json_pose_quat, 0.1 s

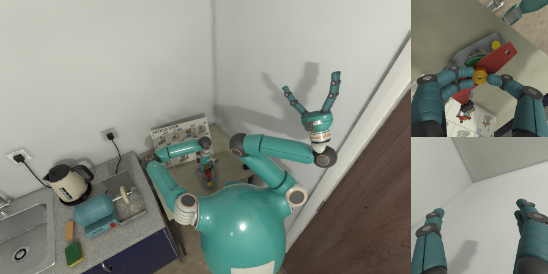R 129 -207 1681, 63 14 77, -56 -61 57, 126, tips 0 -75 146, 12 74 147, -12 74 147. L 387 104 969, 0 0 -100, -76 65 0, 19, tips 0 20 129, 12 -16 131, -12 -16 131. Base. Camera -383 168 2045, 69 -6 -72, -14 -99 -5
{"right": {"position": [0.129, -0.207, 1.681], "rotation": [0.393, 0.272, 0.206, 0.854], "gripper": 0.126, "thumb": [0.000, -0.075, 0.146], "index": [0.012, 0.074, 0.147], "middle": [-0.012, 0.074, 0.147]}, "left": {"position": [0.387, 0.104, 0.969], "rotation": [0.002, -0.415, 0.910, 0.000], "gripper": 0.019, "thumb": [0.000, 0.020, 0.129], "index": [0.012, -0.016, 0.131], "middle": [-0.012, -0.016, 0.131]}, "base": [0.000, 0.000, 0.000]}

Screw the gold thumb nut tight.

{"right": {"position": [0.129, -0.207, 1.682]}, "left": {"position": [0.387, 0.104, 0.964], "rotation": [0.000, -0.230, 0.973, 0.001], "gripper": 0.004, "thumb": [0.000, 0.005, 0.121], "index": [0.012, -0.002, 0.123], "middle": [-0.012, -0.002, 0.122]}}
